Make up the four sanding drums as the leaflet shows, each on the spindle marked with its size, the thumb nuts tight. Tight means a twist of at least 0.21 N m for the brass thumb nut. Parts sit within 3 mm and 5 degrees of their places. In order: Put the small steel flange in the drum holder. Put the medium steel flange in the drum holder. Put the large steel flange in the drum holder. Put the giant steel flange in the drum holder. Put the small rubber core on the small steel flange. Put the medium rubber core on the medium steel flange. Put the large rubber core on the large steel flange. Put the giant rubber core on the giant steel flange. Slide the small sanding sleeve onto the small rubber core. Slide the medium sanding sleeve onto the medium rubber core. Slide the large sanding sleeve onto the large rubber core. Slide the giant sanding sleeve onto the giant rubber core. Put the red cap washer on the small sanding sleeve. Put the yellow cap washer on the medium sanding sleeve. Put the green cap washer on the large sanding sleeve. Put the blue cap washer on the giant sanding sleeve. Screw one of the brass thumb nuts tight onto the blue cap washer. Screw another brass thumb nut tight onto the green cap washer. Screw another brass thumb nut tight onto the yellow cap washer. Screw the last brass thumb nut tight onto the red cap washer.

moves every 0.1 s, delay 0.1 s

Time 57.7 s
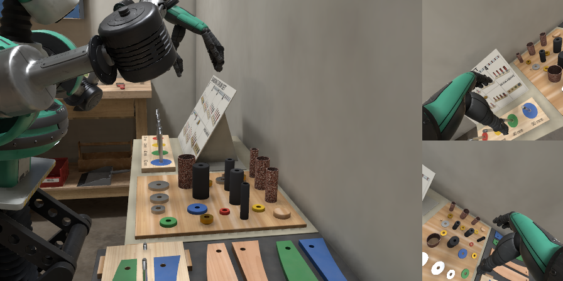C516 R490524490500600499599500512096t515488623i521606624m504606625r487607622l472604602e474508409 L461538576500600499401500488096t515512623i521394624m504394625r487393622l472396602e393558594

hold
R499496500e498494498 L499496500
R498488500e493480496 L499488500e501491499
R498478500500500499500e489468494 L498479499500500499500e501482498
R498473499e488464494 L498474499e500476499
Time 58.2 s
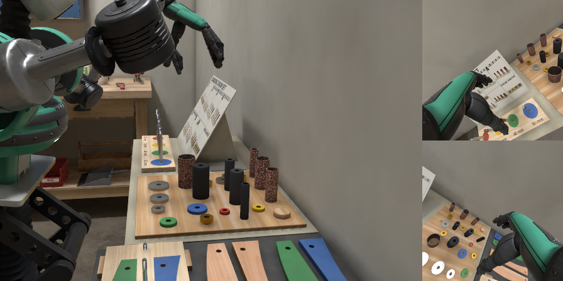C516 R490521491500600499599500512096t515488623i521606624m504606625r487607622l472604602e473504408 L461535576500600499401500488096t515512623i521394624m504394625r487393622l472396602e393556594

R499473499e489466495 L499473500e498473500
R501477500e491470496 L501476500e498475500
R502484500e493475497 L502483500e498481497
R502493500500500501500e496484497 L502493500500500501500e499491496
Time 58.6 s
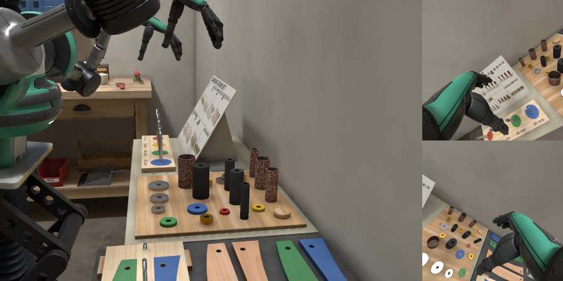C516 R490510490501600499599500512096t515488623i521606624m504606625r487607622l472604602e468490407 L460525576501600499401501488096t515512623i521394624m504394625r487393622l472396602e392546594

R501499500e498493498
R501502500
hold
hold
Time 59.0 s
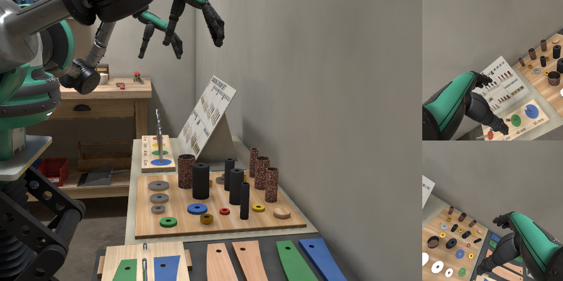C516 R490510490500600499599501512096t515488623i521606624m504606625r487607622l472604602e467486406 L461524576500600499401499488096t515512623i521394624m504394625r487393622l472396602e392544593

hold
B497496500
B491488500
B484478500
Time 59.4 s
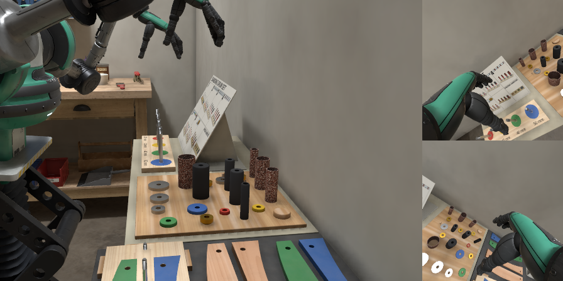C516 R490510490499600499599501512096t515488623i521606624m504606625r487607622l472604602e467486405 L461525575500600499401499488096t515512623i521394624m504394625r487393622l472396602e392543592

B478470500
B473464500
B471461500
B472462500
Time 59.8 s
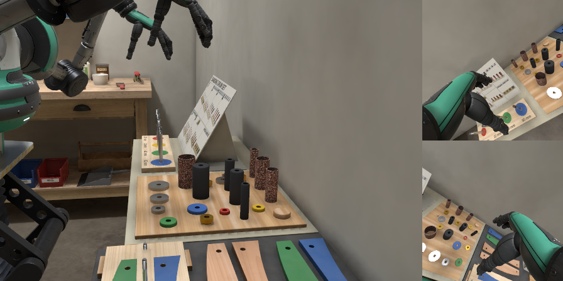C516 R482510475500600499599501512096t515488623i521606624m504606625r487607622l472604602e460486393 L452524561500600499401500488096t515512623i521394624m504394625r487393622l472396602e385543580

B475466500
B480473500
B487482500
hold
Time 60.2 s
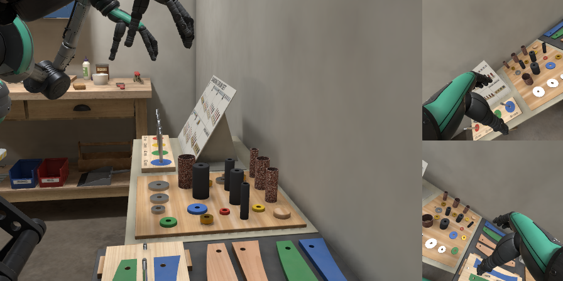C516 R474510461500600500599500512096t515488623i521606624m504606625r487607622l472604602e451486378 L444524546500600499401500488096t515512623i521394624m504394625r487393622l472396602e377543565

hold
hold
hold
hold
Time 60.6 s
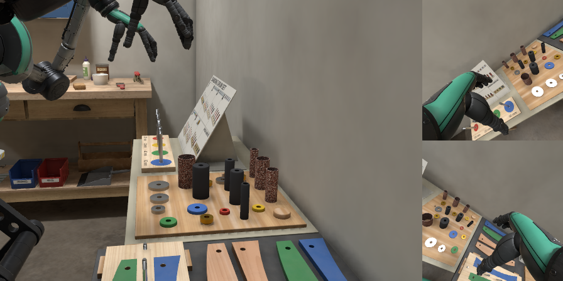C516 R474510461500600499599501512096t515488623i521606624m504606625r487607622l472604602e450486376 L444524547500600499401499488096t515512623i521394624m504394625r487393622l472396602e375543563

hold
Lm500502500
Li498500500m500519499r500511501l500502501
Li496500500m500544485r500542494l502524507
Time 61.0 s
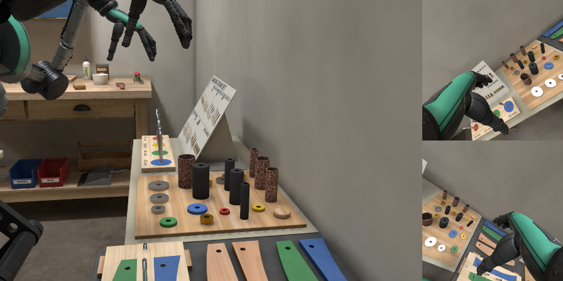C516 R473510460500600499599500512096t515488623i521606624m504606625r487607622l472604602e450486376 L444524546500600499401500488096t515512623i521394624m504395625r487393622l472396602e375543563

Li495500500m502555462r502564467l506554496
Lm502542456r503552448l507562468
Li498500500m502518468r502524456l504538454
Ll502512463
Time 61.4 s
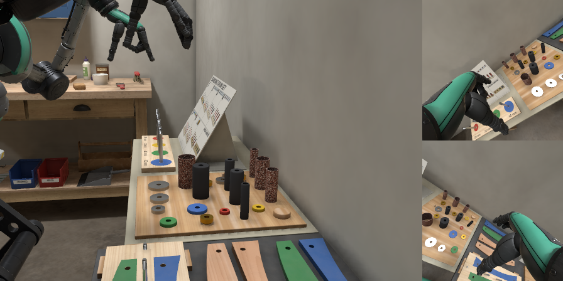C516 R474510461500600499599500512096t515488623i521606624m504606625r487607622l472604602e450486376 L444524546500600499401500488073t515512623i516395624m505452591r489457592l477450598e375543563

Lm500501494r500500495l500500484
Lm500500496r500499495l501500494
R500500500 L501500500r500500498l501500498
L503501497r500500498
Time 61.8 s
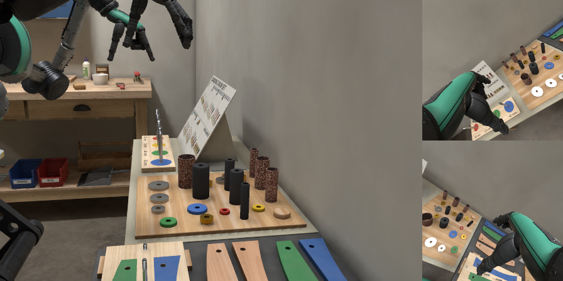C516 R474510461500600499599500512096t515488623i521606624m504606625r487607622l472604602e450486376 L444524546500600499401500488072t515512623i516395624m506456575r490460568l479462560e375543563

L506502494500501500500r500500499
L510503490500502499500
L515505487500503499500e506500500
L519507482499504498500r500500499e511500498
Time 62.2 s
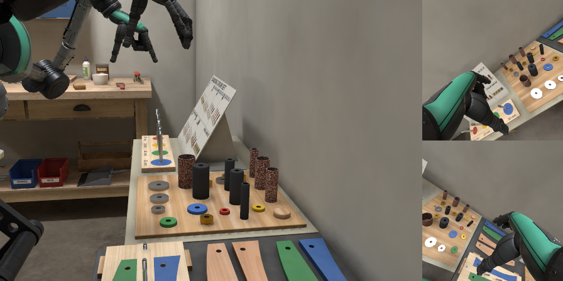C516 R473510461500600499599500512096t515488623i521606624m504606625r487607622l472604602e450486376 L447525543500600499400500490072t515512623i516394624m506456575r490460567l479461560e376542563

L522508478499505498500e511499499
L524510474499505498500e511497499
L526513471499506498500e511497499
L526516467499507498500e512497499
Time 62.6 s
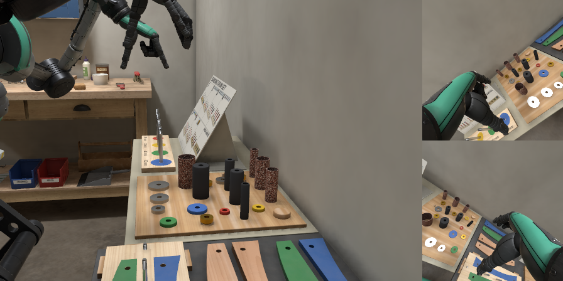C516 R474510461500600499599500512096t515488623i521606624m504606625r487607622l472604602e450486376 L457529534502600498400502497072t515512623i516394624m506456575r490460567l479461560e380541563

L525519464498507498500e512497499
L524521462498507498500e511496500
L521523460498507498500e510495500
L518526460498508499500e510494500
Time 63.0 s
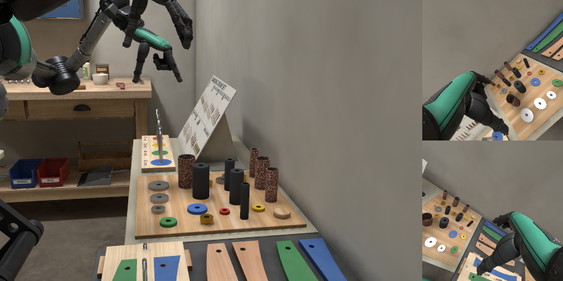C516 R474510461500600499599500512096t515488623i521606624m504606625r487607622l472604602e450486376 L467537519503600496400503507072t515512623i516394624m506456575r490460567l479461560e385539563

L515527460498508499500e509493500
L511530461498507499500e508493500
L507531463497507500500e507493500
L504532466497507501500e506493501
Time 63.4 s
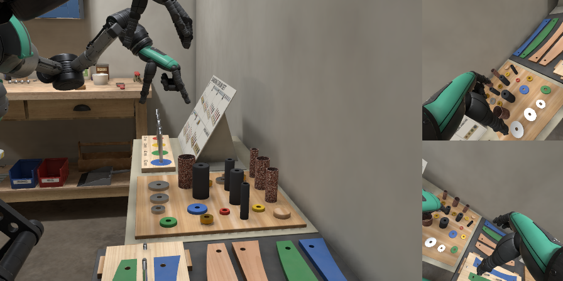C516 R474510461500600499599500512096t515488623i521606624m504606625r487607622l472604602e450486376 L473549503503600494402504517072t515512623i516394624m506456575r490460567l479461560e390537563

L501532470497506501500e505492501
L498531473497505501500e504491501
L496530476497505501500e503493501
L494527480497505501500e502495500
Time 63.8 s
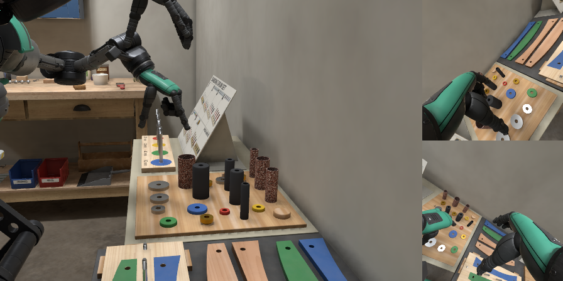C516 R474510461500600499599500512096t515488623i521606624m504606625r487607622l472604602e450486376 L473562490500600491403503525072t515512623i516394624m506456575r490460567l479461560e393534563

L493525484498504502500e502495501
L493521487498503502500e502494501
L494518490498502502500e501495501
L495514492499502501500e500495502
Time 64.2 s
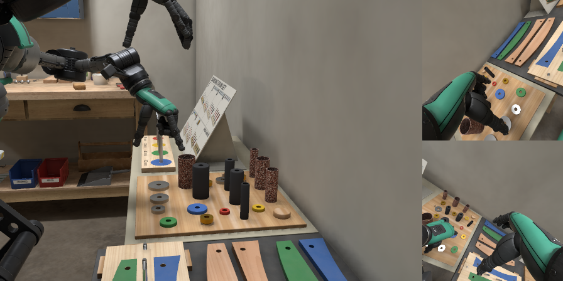C516 R474510461500600499599500512096t515488623i521606624m504606625r487607622l472604602e450486376 L470572484497599488405501531072t515512623i516394624m506456575r490460567l479461560e394532563

L496510495499502501500
L497505497
L498502499
hold
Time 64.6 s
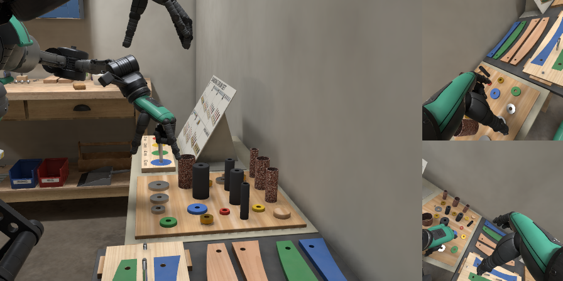C516 R473510461500600499599500512096t515488623i521606624m504606625r487607622l472604602e450486376 L469575482495599487405500533072t515512623i516394624m506456575r490460567l479461560e394531563

L500500500
hold
R500500498 L500499500t500497501i500502501
R501500486e494493484 L501493500t500492501i500508501
R502500472e491494470 L502491499t500489501i500511501
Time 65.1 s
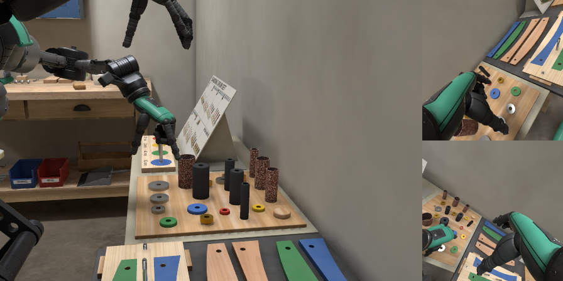C516 R474510460500600499599500512096t515488623i521606624m504606625r487607622l472604602e450486376 L468575482495599487405500533070t515511623i516396624m506456575r490460567l479461560e394531563

R504498458e489501459 L503507498t500488501i500512501
R504499450 L502530498500499500500t500488500i500513500
R505500446 L501545499t500488500i500513500
R505500446 L501547501t500489500i500512500
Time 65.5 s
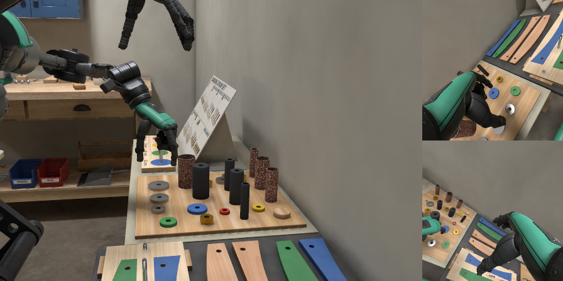C516 R475510443500600500599500512096t515488623i521606624m504606625r487607622l472604602e446487361 L469581481495599487405500532046t515496625i516412625m506456575r490460566l479461560e395532562

R505500446 L500546501t500488500i500511500
R505499446 L500542500t500490500i500505500
R505499445 L499535499t500498500i500505500
R504500449 L500526500t500498500e500506497
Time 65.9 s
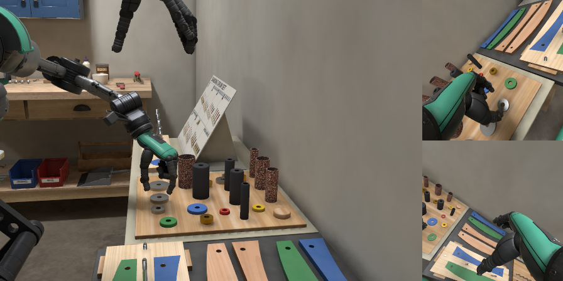C516 R477510420500600500599500512096t515488623i521606624m504606625r487607622l472604602e437493342 L470600481495599487405500532027t515482625i516424625m506456575r490460566l479461560e394539561

R502500467 L500515500l500500499
R501500488 Lt500490498i500509498m500500498r500499498l500499498
R500500500 Lt500499500i500501500m500501500r500500499l500499500
Lt499500500i500498500
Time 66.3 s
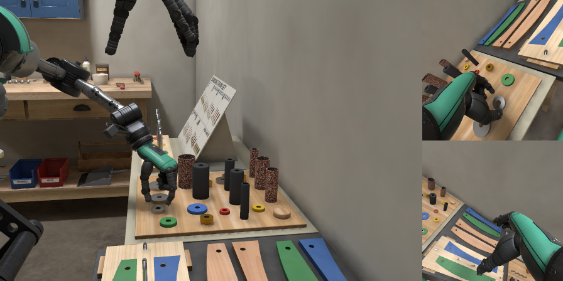C516 R478510409500600500599501512096t515488623i521606624m504606625r487607622l472604602e429497332 L470605481495599487405500532020t515478624i516430625m506456574r490460565l479461559e394541560

Lt500503501i499496501m500500501r500500501l500500501
Lt500501500i499498500
hold
L500498500
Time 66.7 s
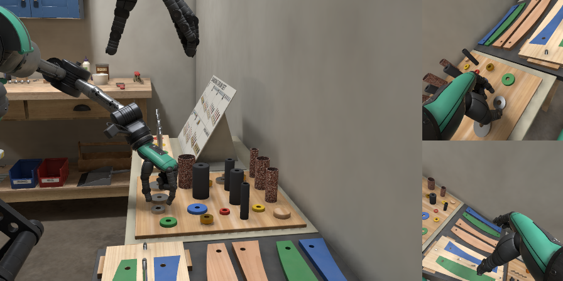C516 R478510409499600499599501512096t515488623i521606624m504606625r487607622l472604602e429497332 L470605481495599487405500531024t515480624i515426625m506457574r490460566l479461560e394541560

L500499500
hold
hold
hold
L499505500
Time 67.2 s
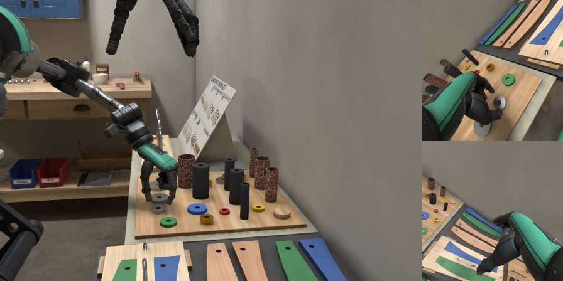C516 R478510409499600499599501512096t515488623i521606624m504606625r487607622l472604602e429497332 L470605481495599487405500531024t515480624i515426625m506456574r490460566l479461560e394541560

L499511500
L500514500
L500511500t500497500i500502500
L500507500t500495500i500504500
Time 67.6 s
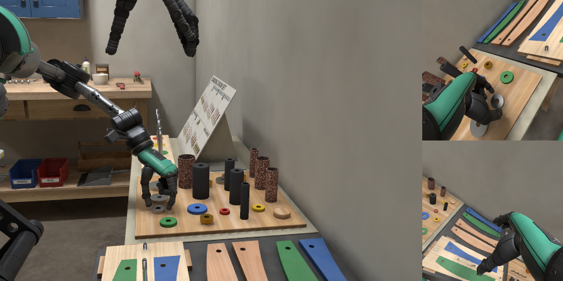C516 R478510409499600499599501512096t515488623i521606624m504606625r487607622l472604602e429497332 L470609481495599487405500531024t515480624i515426625m506456574r490460566l479461560e394542559

L500504500t500495500i500504500
Lt500495500i500504500
L500503500i500504500
R501500500 Lt500495500i500499500
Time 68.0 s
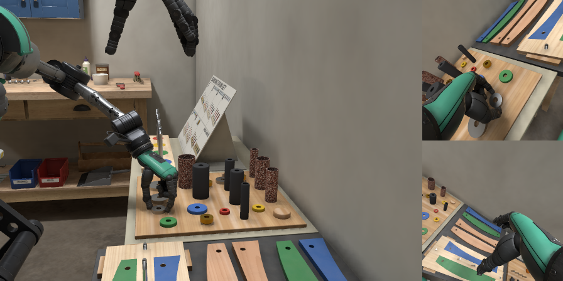C516 R478510409499600499599501512096t515488623i521606624m504606625r487607622l472604602e429497332 L469610481495599487405500531019t515477625i515429625m506456574r490460566l479461560e394543559

L500503501t501496499i500503499
Lt501491498i501507498m500500498r500500498l500500498
Lt501487497i501512497m500500497r500500497l501500497
R501500497 Li501511498m500500497
R503500478 L501502500m500500497r500500497l501499497
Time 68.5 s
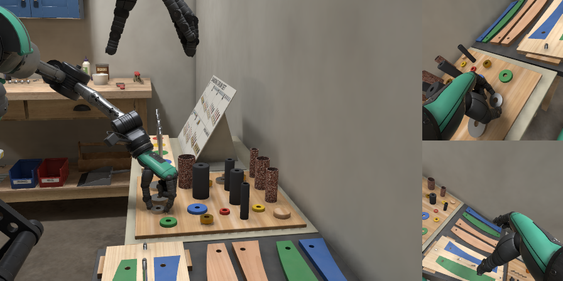C516 R478510409499600499599501512096t515488623i521606624m504606625r487607622l472604602e429497332 L469610481495599487405500531018t515477624i515432625m506456572r490460564l479461558e394543559

R504500458 L501500500m500500497r500500497
R505500446 L501498500m500500497l500500498
R505500444 L500495500t500486497m500500497r500500497l500500498
R505499445 L500488500t501491498i501507498m500500497l500500498
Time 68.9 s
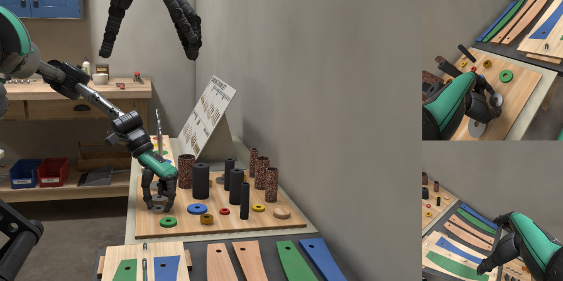C516 R480510392499600500599501512096t515488623i521606624m504606625r487607622l472604602e421501325 L470610481495599487405499531017t515476624i515431625m506456569r490460561l479460555e394543559

R504500446 L500480501t501494499i501504499m500500497r500499497l500499498
R504500446 L499467503500497500500m500499498r500499499
R505500447 L497458507500493500500t500495499r500498499
R504500454 L495453517500490500500t500494499i500506499
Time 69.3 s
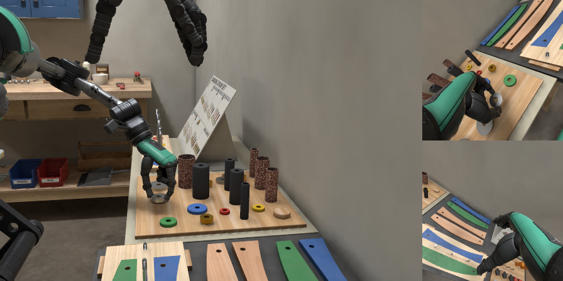C516 R482510370499600500599501512096t515488623i521606624m504606625r487607622l472604602e407506318 L469600482496599487404500529018t515476624i516430625m506456565r490459558l478459553e393540560

R503500463 L493456528500488500500t500493499i500507499
R501499479 L490463540500487500500t501492498i501509498m500500499
L488472548500486501500t501490498i502510498r499499499l500499499
L486481554499484501500t501489498i502511498m500500498r499499498
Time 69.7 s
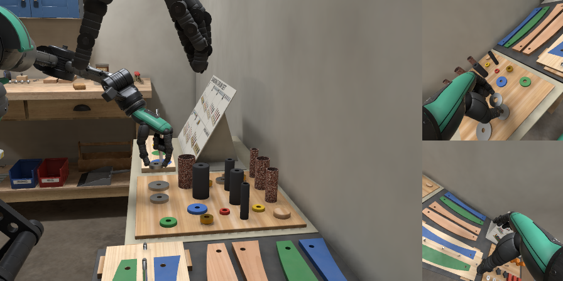C516 R483510357499600500599501512096t515488623i521606624m504606625r487607622l472604602e400508315 L466583495499599486401501512017t515476624i515431625m506455565r490458558l478459553e385530566

L486488555499483500500t501488497i502512497
L486492556500483500500t501490498i501510498l500500499
L486494556500483501500t500494499i500506499
L486494556500482501500t500495499i500505499m500500501r500500501l501501501
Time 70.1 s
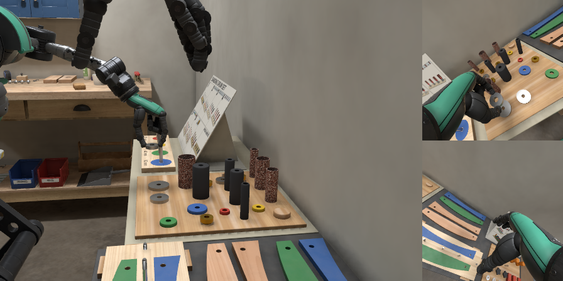C516 R483510358499600500599501512096t515488623i521606624m504606625r487607622l472604602e400508315 L461578518502599486401501489017t515475624i516431625m506455563r490457556l478458551e368516570

L487495556500481500500m500500502r500501502e468476494
L488495556500481500500m500500503l501501502e472481493
R500500500 L488495557500480500500e474484493
L489494557500480500500
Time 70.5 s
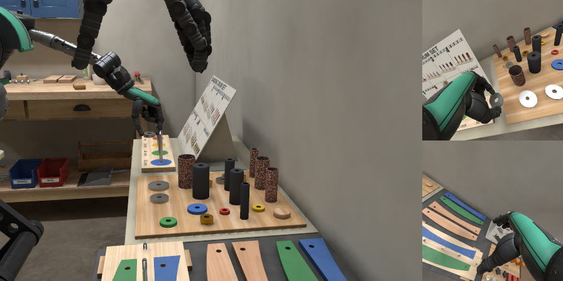C516 R483510358499600500599501512096t515488623i521606624m504606625r487607622l472604602e400509315 L456576538505599486406500466018t515476624i515430625m506455565r490458558l479459553e354505567

L490495556500481500500
L491495557500481501500
L492494557501480501500
L493494557501480500500
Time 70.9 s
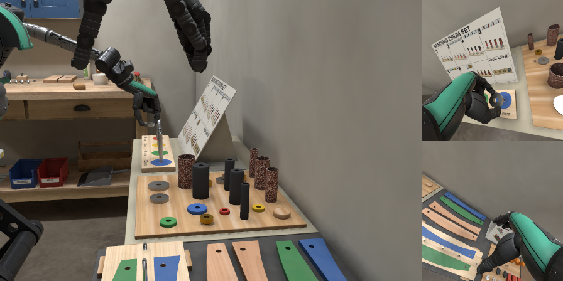C516 R483510357499600500599501512096t515488623i521606624m504606625r487607622l472604602e400508315 L452574564509599488421500439018t515476624i515430625m506455566r490458558l479459553e347500565

L494494557501481500500t501494499i501507499
L495495557500481500500t501492499i501508499m500500499
L497495557500481500500t501491498i501509498m500500498r500499499l500499499
L498494557501482500500t501490498i501510498r500499498l500499498
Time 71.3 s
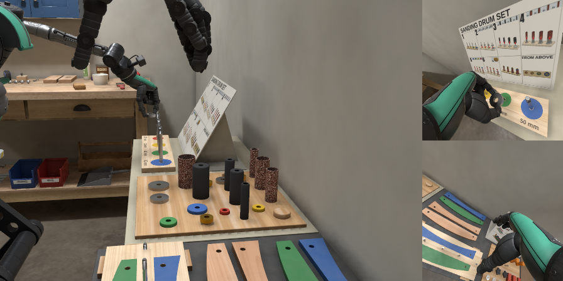C516 R483510358499600500599501512096t515488623i521606624m504606625r487607622l472604602e400508315 L450572588511599491441500419018t515476624i515431626m506455566r490458558l479459553e347499565

L498494557501483501500t501489497i501511497m500500498
L498494557501483500500t501488497i501512497
L499494557501484500500
L499495557501485500500
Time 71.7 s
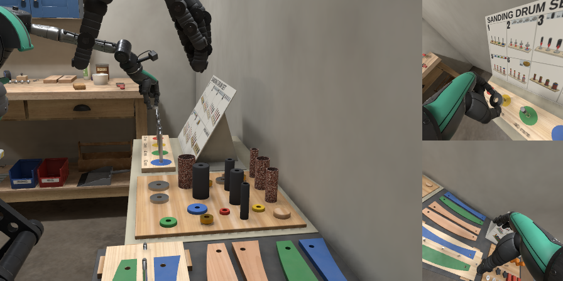C516 R483510358499600500599501512096t515488623i521606624m504606625r487607622l472604602e400508315 L449570612513599494462500407017t515475624i515431625m506455563r490457556l478458551e352502567

L499496557501486500500
L500499557501487500500
L500503553501488500500
L500511538501491500500
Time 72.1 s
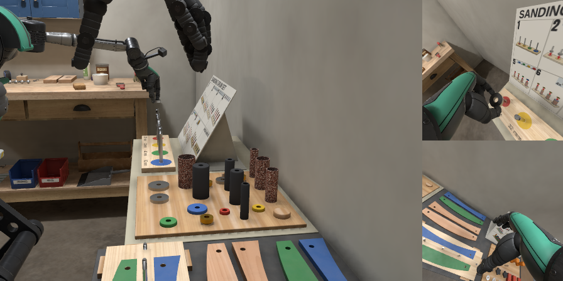C516 R483510358499600500599501512096t515488623i521606624m504606625r487607622l472604602e400508315 L449569635514599496481499402017t515475624i515431625m506455563r490457556l478458551e362510569

L500516523501495500500
L501512510502498500500
L500504503
Lt500490498i502510498r500499499
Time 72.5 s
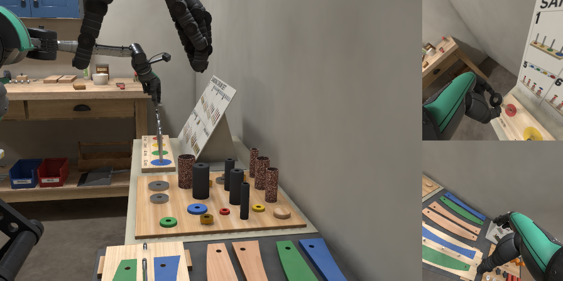C516 R483510358499600500599501512096t515488623i521606624m504606625r487607622l472604602e400508315 L448574644514599498488500401017t515475624i515431625m506455563r490457556l478458551e370516570

Lt500494499i502506499
Lt500495499i501505499m500500501r500500501l501500501
L500502500m500500502r500501502
L499504500501500499500l501501502
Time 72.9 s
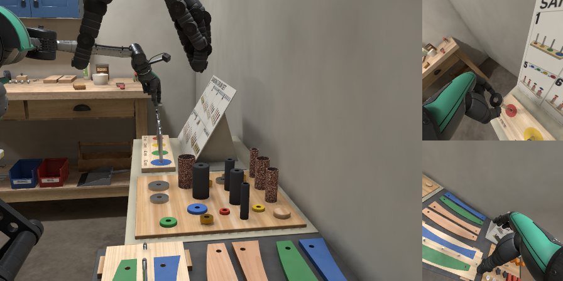C516 R483510358499600500599501512096t515488623i521606624m504606625r487607622l472604602e400508315 L448574644514599499488500401018t514476624i516431625m506455563r490457556l478458551e370516570

L498504499m500500502
L497504499
L498504500501500500500
L499504500
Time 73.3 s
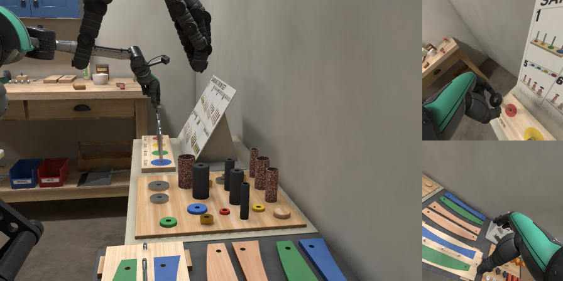C516 R483510358499600500599501512096t515488623i521606624m504606625r487607622l472604602e400508315 L448576644515599500488501401018t514476624i515431625m506455566r490458558l479459553e369515570

L500503500
L500503500
L500504500
L500504500
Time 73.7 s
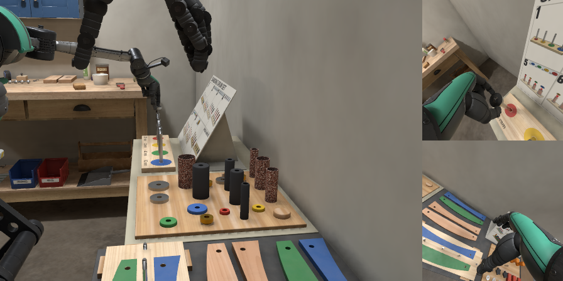C516 R483510358499600500599501512096t515488623i521606624m504606625r487607622l472604602e400508315 L448578644514599500488502401018t514476624i515431625m506455566r490458558l479459553e369516570

hold
hold
hold
L499507500499500498500
L499516500499500495500
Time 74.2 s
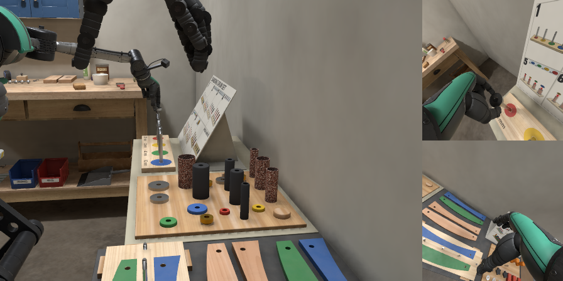C516 R483510358499600500599501512096t515488623i521606624m504606625r487607622l472604602e400508315 L448579644514599500488502401018t514476624i515431625m506455566r490458558l479459553e369516570

L498526500499500493500
L498532500499500492500
L498536500499500491500
L498538500499500491500t501494499i501507498r500500501
